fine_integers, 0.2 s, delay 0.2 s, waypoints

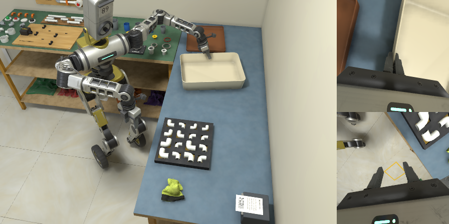R 534 -110 184, 0 0 -100, 97 26 0, 55. L 227 693 51, 30 30 -91, 80 -59 8, 3. Base. Camera 1433 -513 1292, -56 39 -73, 59 81 -2
53355,-10979,18360,19088,24922,21,5467,22674,69326,5086,-26179,-13554,-6282,340,0,0,0

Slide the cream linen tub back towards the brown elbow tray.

53366,-10948,18351,19171,24900,-21,5467,22667,69326,5065,-26066,-13286,-6169,2935,0,1,5
